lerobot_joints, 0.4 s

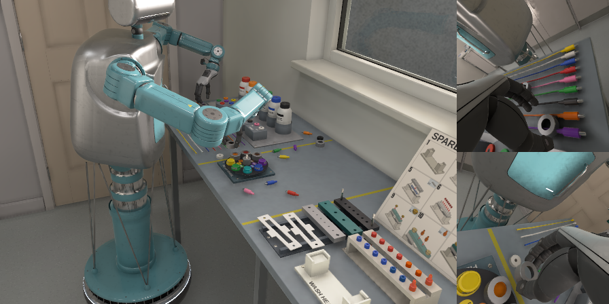R joints 80 29 -78 94 109 -85 -79, 407 -75 69, 1 1 -100, -77 64 0, 29, tips 15 24 124, 24 68 125, 6 68 125. L joints 96 95 -106 101 120 -88 -119, 280 459 47, 0 0 -100, 48 88 0, 55, tips 15 -12 125, 24 -82 126, 6 -82 125. Torso joints 264. Base. Camera 388 -1457 725, 1 89 -45, 100 0 1
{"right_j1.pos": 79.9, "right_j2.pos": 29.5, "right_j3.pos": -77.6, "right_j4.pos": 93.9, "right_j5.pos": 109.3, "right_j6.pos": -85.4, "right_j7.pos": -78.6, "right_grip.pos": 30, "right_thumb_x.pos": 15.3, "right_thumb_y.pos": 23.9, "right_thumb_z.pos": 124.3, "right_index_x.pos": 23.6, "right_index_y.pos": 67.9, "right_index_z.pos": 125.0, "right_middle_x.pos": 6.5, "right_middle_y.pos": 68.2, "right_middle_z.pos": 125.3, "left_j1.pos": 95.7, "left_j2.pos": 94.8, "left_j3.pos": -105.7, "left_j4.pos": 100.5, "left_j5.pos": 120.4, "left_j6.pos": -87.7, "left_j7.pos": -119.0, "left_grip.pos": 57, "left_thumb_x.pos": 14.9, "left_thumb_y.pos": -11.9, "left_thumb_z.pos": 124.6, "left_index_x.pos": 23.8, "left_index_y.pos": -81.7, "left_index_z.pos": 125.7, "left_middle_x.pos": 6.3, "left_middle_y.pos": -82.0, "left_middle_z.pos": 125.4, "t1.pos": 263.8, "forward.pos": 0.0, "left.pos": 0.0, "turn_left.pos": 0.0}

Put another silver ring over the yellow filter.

{"right_j1.pos": 80.3, "right_j2.pos": 36.4, "right_j3.pos": -77.9, "right_j4.pos": 93.6, "right_j5.pos": 111.5, "right_j6.pos": -95.3, "right_j7.pos": -94.3, "right_grip.pos": 15, "right_thumb_x.pos": 15.5, "right_thumb_y.pos": 35.2, "right_thumb_z.pos": 121.8, "right_index_x.pos": 23.0, "right_index_y.pos": 63.8, "right_index_z.pos": 124.0, "right_middle_x.pos": 6.3, "right_middle_y.pos": 61.9, "right_middle_z.pos": 123.3, "left_j1.pos": 95.7, "left_j2.pos": 94.7, "left_j3.pos": -105.7, "left_j4.pos": 100.5, "left_j5.pos": 120.4, "left_j6.pos": -87.7, "left_j7.pos": -119.0, "left_grip.pos": 57, "left_thumb_x.pos": 14.9, "left_thumb_y.pos": -12.0, "left_thumb_z.pos": 124.6, "left_index_x.pos": 23.7, "left_index_y.pos": -81.7, "left_index_z.pos": 125.6, "left_middle_x.pos": 6.0, "left_middle_y.pos": -82.3, "left_middle_z.pos": 125.3, "t1.pos": 263.5, "forward.pos": 0.0, "left.pos": 0.0, "turn_left.pos": 0.0}
